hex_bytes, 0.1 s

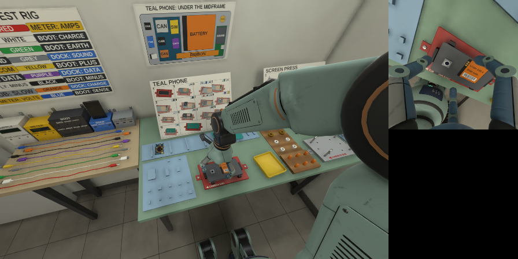R 95 536 305, 0 100 -1, 97 1 25, 92, tips 0 -54 147, 47 27 147, -47 27 147. Base. Head -14 46. Camera 1396, 0 72 70, 100 0 0

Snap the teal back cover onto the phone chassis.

82580A7CA80080080059D8007F1800800800800800800800800800800800800
